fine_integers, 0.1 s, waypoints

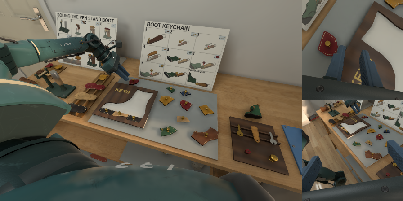R 300 -248 373, 20 91 -36, 98 -20 3, 110. L 495 438 91, 32 -50 -80, -84 -54 0, 25. Base. Head 32 47. Camera 97 42 503, 58 36 -73, 53 -85 0
30012,-24798,37260,-16454,-13668,-11563,11000,49475,43763,9092,23940,-13021,7887,2506,0,0,0,5611,8230

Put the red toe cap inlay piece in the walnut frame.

30027,-24808,37246,-16445,-13669,-11559,11000,53029,46791,7851,23708,-13427,7746,2506,24,-17,0,5515,8199
